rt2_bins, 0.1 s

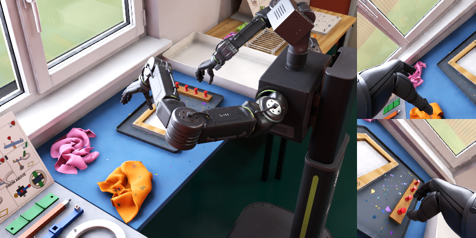R 489 -194 104, 0 0 -100, 100 0 0, 33, tips 13 17 104, 18 62 105, 3 63 105, -10 64 102, -23 66 92. L 518 263 256, 0 0 -100, -100 0 0, 81, tips 13 10 103, 18 -89 104, 3 -90 105, -11 -90 102, -24 -88 86. Base. Camera -282 1323 1193, 41 -68 -61, -86 -51 -1

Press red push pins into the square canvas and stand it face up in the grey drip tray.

0 128 127 123 128 128 128 146 128 128 128 128 128 128 128 128 128 128 128 128 128 128 128 128 128 128 128 128 128 0 128 128 128 128 128 128 128 128 128 128 128 128 128 128 128 128 128 128
